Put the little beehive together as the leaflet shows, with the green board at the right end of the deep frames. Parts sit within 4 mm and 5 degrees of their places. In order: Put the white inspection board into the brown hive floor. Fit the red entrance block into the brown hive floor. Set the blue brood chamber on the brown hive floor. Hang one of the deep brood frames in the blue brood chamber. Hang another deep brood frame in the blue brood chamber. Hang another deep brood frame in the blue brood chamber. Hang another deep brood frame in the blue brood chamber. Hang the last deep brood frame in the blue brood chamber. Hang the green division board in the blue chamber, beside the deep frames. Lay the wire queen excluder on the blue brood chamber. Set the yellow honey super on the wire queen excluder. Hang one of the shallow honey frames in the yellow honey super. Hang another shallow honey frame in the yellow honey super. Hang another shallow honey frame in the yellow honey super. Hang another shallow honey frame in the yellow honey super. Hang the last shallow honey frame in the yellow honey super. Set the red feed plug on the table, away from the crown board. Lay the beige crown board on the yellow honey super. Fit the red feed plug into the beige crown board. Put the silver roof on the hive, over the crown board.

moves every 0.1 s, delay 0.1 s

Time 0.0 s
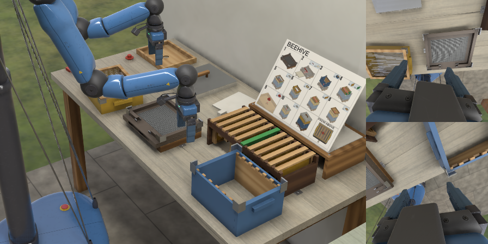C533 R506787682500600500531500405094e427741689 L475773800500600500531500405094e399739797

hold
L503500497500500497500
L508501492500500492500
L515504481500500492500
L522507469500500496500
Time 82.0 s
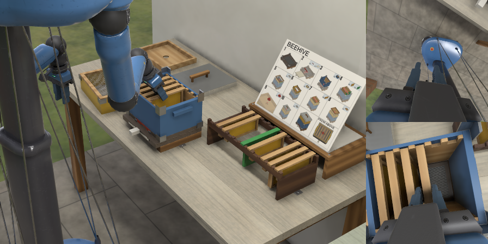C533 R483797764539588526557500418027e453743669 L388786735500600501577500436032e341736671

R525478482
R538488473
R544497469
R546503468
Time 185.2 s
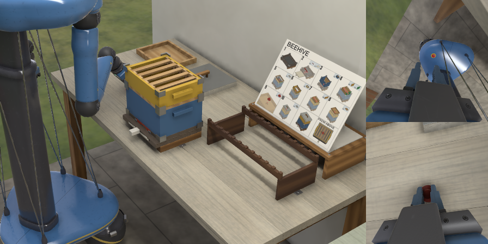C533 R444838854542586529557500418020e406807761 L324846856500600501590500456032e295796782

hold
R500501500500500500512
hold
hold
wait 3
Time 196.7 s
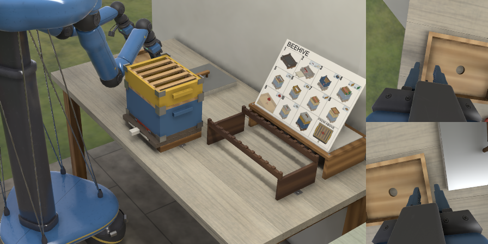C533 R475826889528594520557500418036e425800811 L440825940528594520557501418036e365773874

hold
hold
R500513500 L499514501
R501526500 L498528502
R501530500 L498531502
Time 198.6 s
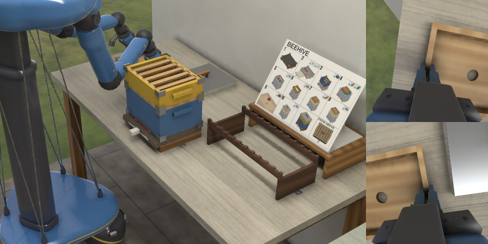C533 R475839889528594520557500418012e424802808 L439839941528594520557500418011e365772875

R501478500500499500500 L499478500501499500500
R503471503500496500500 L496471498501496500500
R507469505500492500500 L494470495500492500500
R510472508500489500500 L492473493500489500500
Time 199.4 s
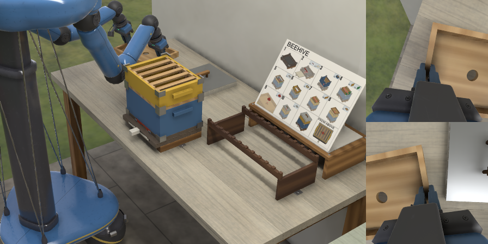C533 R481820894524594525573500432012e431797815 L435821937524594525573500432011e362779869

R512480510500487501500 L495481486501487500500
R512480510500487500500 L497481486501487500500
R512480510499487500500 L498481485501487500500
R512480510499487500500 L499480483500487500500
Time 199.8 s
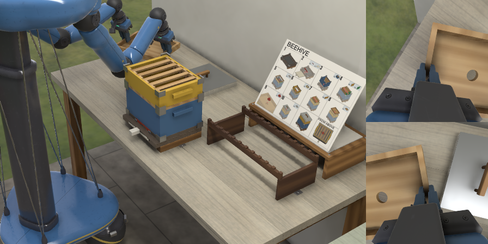C533 R487812899518594530586500448012e437792821 L433812931518594530586500448011e363781865

R512480509499487500500 L501480483500487500500
R513480509500487500500 L503481482501487500500
R512481509500487500500 L503482482501487500500
R510485508500488500500 L504486484501488500500
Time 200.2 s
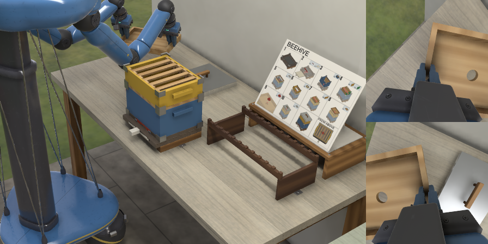C533 R493804903512594533594500467012e444786826 L433804923512594532595500467011e366780862

R509490507499491500500 L504490487501491500500
R505495504499495500500 L502495492500495500500
hold
L499499500501500500500
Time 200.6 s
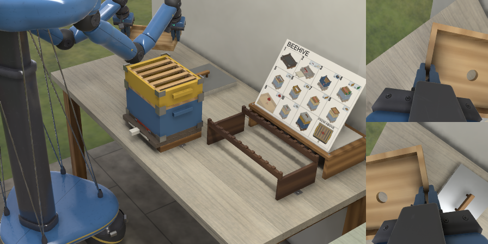C533 R496799906507594534598500481012e449781830 L435800918507594534598500481011e369779860

R499498499500500500500 L499499500
hold
R500499499
hold
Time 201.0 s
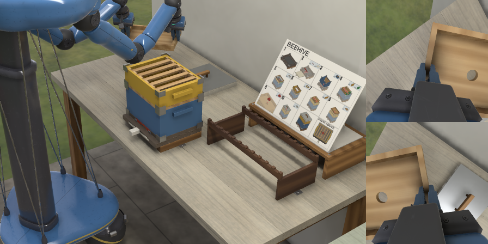C533 R496799906507594534598499481012e449781829 L434800918507594534598499481011e369779860

R500498500 L499498500
R500493500e501493500 L499493500e500493500
R500486499e500486500 L499486500e500486500
R500479499e500481500 L499480499e500481500
R499475499e501479501 L499476499e501479500
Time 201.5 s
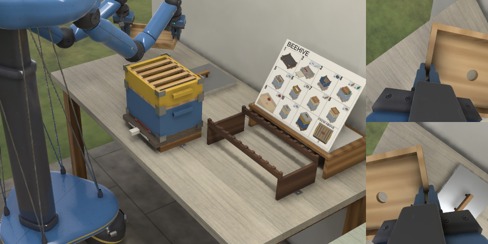C533 R496797906507594534598500481012e449778830 L435797918507594534598500481011e369776860

R500472499e502477502 L499473500e502477501
R500476499e501478501 L500476500e501478501
R500479500e500479500 L500479500e500479500
R500479500e500479500 L499480500e500480500
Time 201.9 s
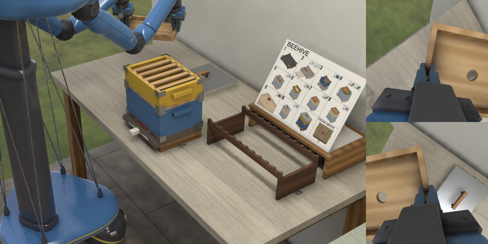C533 R496786906507594534598500481012e449768830 L434786918507594534598499481011e369766860

R500478499e500479500 L499479500e500480500
R499477499e501479500 L499477499e501479500
R499478499e501479500 L499478499e501479500
R500479499e500480500 L500480500e500480500
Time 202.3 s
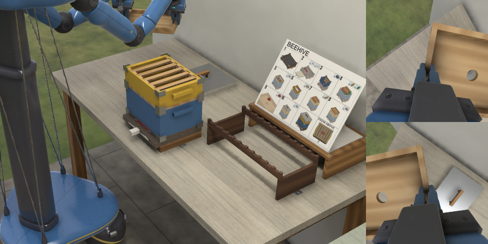C533 R496777906507594534598500481012e449759830 L434777918507594534598500481011e369757860

R500480499e500480500 L500480500e500480500
R500479500e500479500 L499479500e500480500
R499479500e500479500 L499479500e500479500
R500481499e500480499 L499481499e499480499
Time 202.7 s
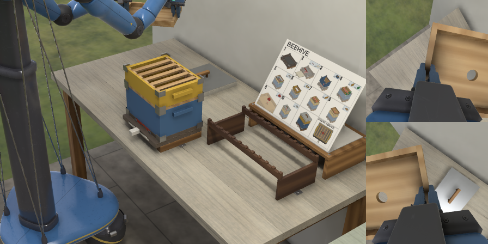C533 R496768906507594534598500481012e449750830 L434768918507594534598500481011e369748860

R500486499e499482498 L499486499e499483499
R500492499e499490499 L500493500e499490499
L499498500
L499499500
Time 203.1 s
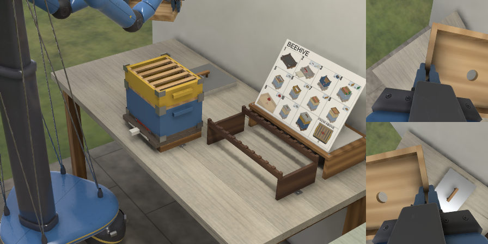C533 R496762906507594534598499481012e449743829 L435762918507594534598499481011e369741860

hold
hold
hold
B499500497
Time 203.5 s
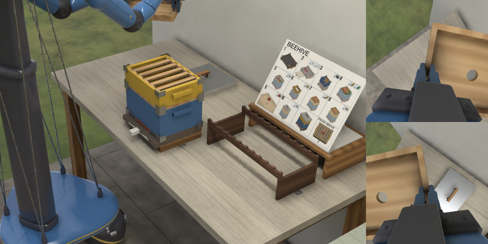C533 R496762906507594534598500481012e449743830 L435762918507594534598499481011e369741860

B495501489
B491502478
B486503467
B482504456
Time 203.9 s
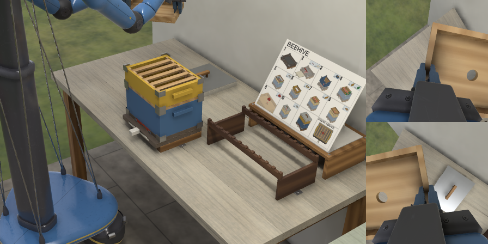C533 R499762900508594533597500477012e449743825 L438763914508594533597499478011e370741857

B478505447
B476506440
B473506434
B471507428
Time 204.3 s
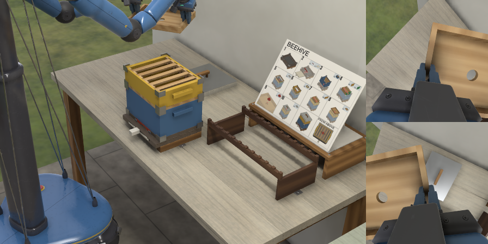C533 R510762868513594532593500463012e448743802 L451762891513594532593500463011e375741847

B469508424
B469508422
L498498499501500500500 B469508423
B470508425
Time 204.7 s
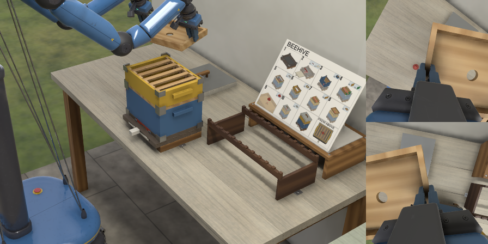C533 R516762819520594528582500442012e441743769 L464762855520594528582500442011e380741829

B471507428
B473506433
B476506439
B479505447
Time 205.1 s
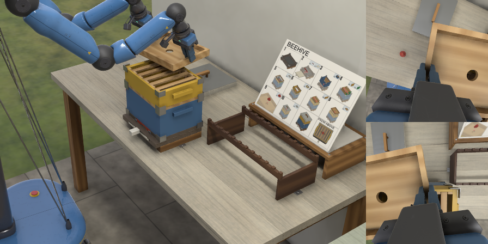C533 R511762772526594523567500426012e427743740 L468762819526594523567500426011e381741812

B482504456
B486503467
L500500502 B491502478
B496501489
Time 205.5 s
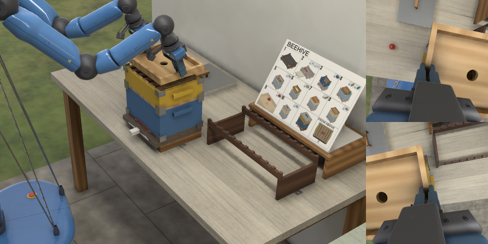C533 R502762744529594519556500417012e414743724 L466762796529594519556500417011e379741802

hold
hold
hold
L499499500501500500500
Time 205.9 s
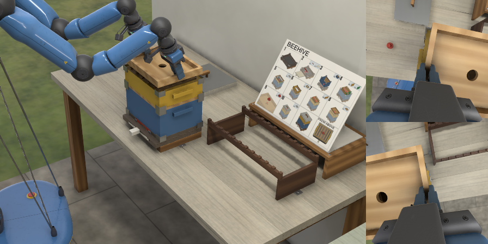C533 R501762741529594518555500416012e413743722 L466762794529594519555499416011e379741800

hold
hold
hold
hold
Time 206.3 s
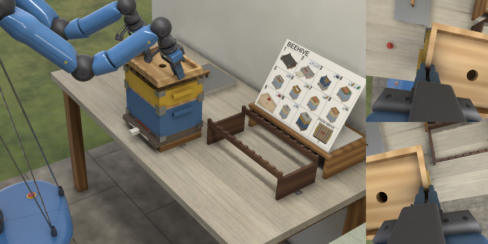C533 R501762741529594519554500416012e413743722 L466762793529594519555500416011e379741800

R500500501 L500501501
R501505506500499501500 L499505505501499501500
R502511511500498501500 L498510508501498501500
R501516508 L499516506
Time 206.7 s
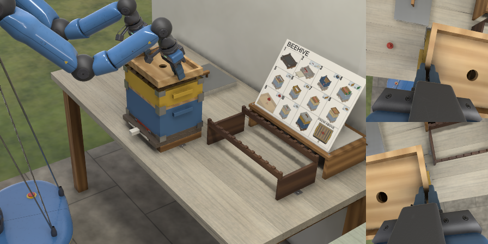C533 R501763742529594519555500416012e413743722 L466763794529594519555500417011e379742801

R500518503 L500518503
R499512500 L499512500
L499504499
hold
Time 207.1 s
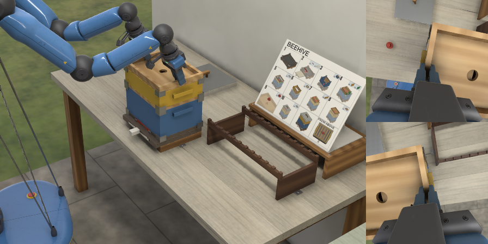C533 R502770744528594519556500417012e412744723 L466770796528594519556500417012e377744802

hold
R500501500500500500516 L500501500500500500516
hold
hold
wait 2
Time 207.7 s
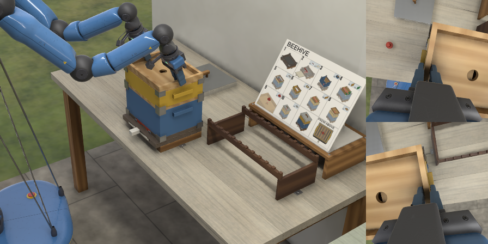C533 R502770744528594519556500417026e411744723 L466770796528594519556500417025e377744802

hold
R499491500 L500491500
R499477500 L500477500
R490472498500501498500 L496475508500502499512
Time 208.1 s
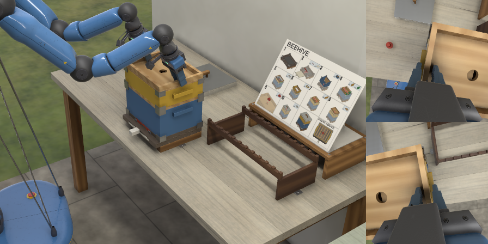C533 R502769744528594519556500417028e412744723 L466769796528594519556500417027e377743802

R473479495501502496500 L490486523501506498500
R459489493501503494500 L486503534501509497500
R452498492501503493500 L485519535501509497500
R450504491501503492500 L486531533501508497500
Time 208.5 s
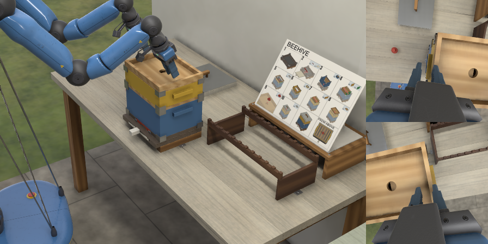C533 R492760742534592519554497416028e405750722 L463763805532593518549499413027e374747806

R451507490501504492500 L488537531501508497500
R452512490500504495500 L489539529501508498500
R452518490500503499500 L489539528501507498500
R453522491499503502500 L489538528501507497500
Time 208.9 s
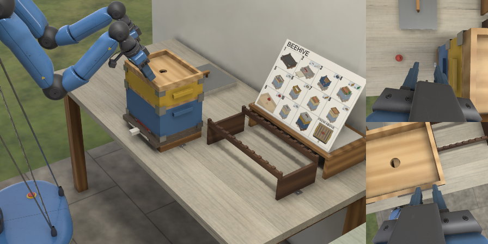C533 R470763739545587518548492413028e383763720 L458779819538591514538499407039e362757814

R453524491499503503500 L489538529501508497500
R453525491499503504500 L488538529501507498500
R454526491499503504500 L488538529501507498500
R454525491499503504500 L488538528501508497500
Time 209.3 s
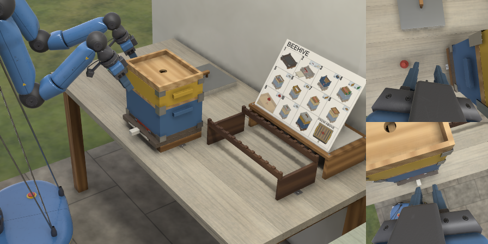C533 R450773735543589515545493411028e362769717 L453796831543590511527499404039e351763819

R454525491499503504500 L489538528501508497500
R454525491499503504500 L489538528501507497500
R454525491499504505500 L488538528501507497500
R454525491499504507500 L489534525501507498500
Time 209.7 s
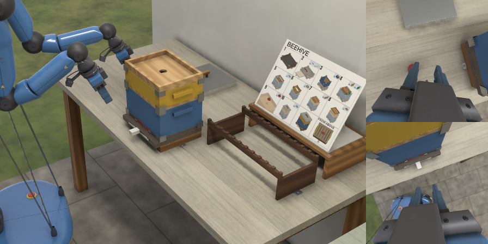C533 R429784732539591512541494409028e338770713 L449813844547588507516499401039e343766823

R453525491498503509500 L491528521501506498500
R453525491497503511500 L494519514
R452525491496503513500 L497509506
R452525490496503514500 L500501501
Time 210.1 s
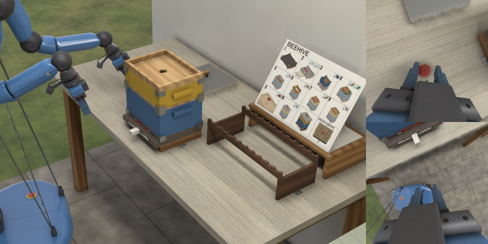C533 R408795728527596507536497407028e319765708 L445826853550586503508499400039e340766826

R452525490497503514500
R456522492497503513500
R463518494497502511500
R475512495498501507500
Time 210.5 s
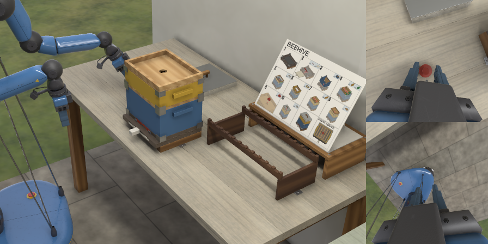C533 R388806724507600502532499405028e307760704 L445826854550586504508500400039e340766826

R489505498499501503500 L500500500500501500500
R498501500
hold
hold
